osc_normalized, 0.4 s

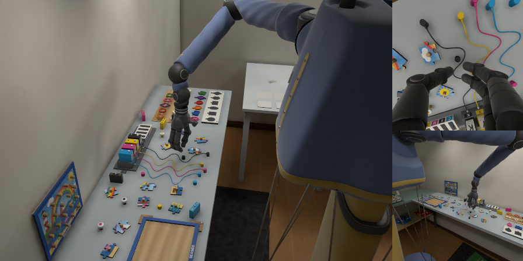R 565 -371 871, 1 5 -100, 39 92 5, 18, tips 0 -21 177, 15 20 178, -15 20 178. Base. Camera 265 1012 1842, 14 -84 -53, -99 -17 1

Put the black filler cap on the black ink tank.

[-0.069, 0.012, -0.118, -0.002, -0.014, 0.066, 0.77, 0.000, -0.022, 0.007, 0.000, 0.006, 0.006, 0.000, 0.013, 0.006, 0.000, 0.000, 0.000]
